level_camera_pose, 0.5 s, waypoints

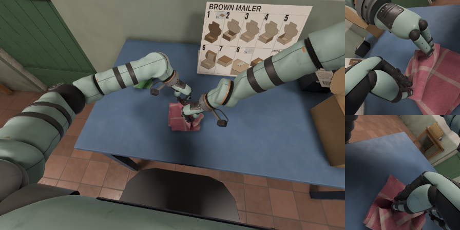R 58 518 264, 0 100 0, -99 0 14, 0, tips 12 30 106, 17 41 105, 4 41 106. L 37 509 351, 0 100 0, -99 0 15, 0, tips 12 -29 104, 19 -39 104, 4 -39 104. Base. Head 9 54. Camera 562, -1 87 49, 100 2 0
R515629316500600500401500514000t500500500i500500500m500500500 L509627338500600500401500515000t500500500i500500500m500500500 B500500500 E500500

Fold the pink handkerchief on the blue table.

R511634316500600500401500514000t502521492i500487495m500494497 L504633338500600500401500515000t501492498i498507497m500501499
